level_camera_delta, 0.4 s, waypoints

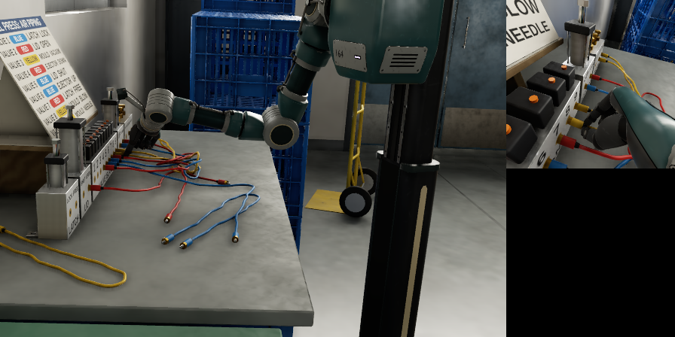R -333 438 1591, -47 88 4, -2 -6 100, 0, tips 15 37 124, 17 54 126, 6 44 72, -10 40 64, -22 39 58. Base. Camera 492, 1 28 96, 100 -5 0

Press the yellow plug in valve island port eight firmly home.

R493496497500500500500t507548467i511452462m500500496r500500496l501500497 B500500500
